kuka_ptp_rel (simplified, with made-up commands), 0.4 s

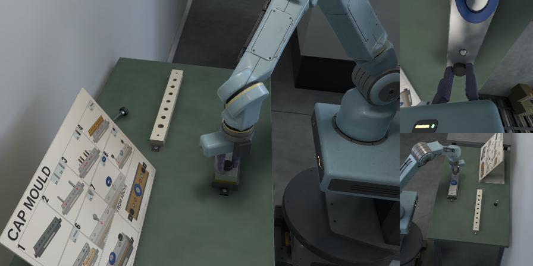R joints -17 35 35 103 -41 58 -69, 439 331 73, 0 0 -100, -90 -44 0, 24. Torso joints 295. Camera 470 983 724, 6 -75 -66, -99 -12 5

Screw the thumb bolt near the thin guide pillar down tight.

PTP_REL {A1 -8.37, A2 -1.43, A3 -11.20, A4 -1.51, A5 8.95, A6 -1.53, A7 41.70}
GRIP(0.0)
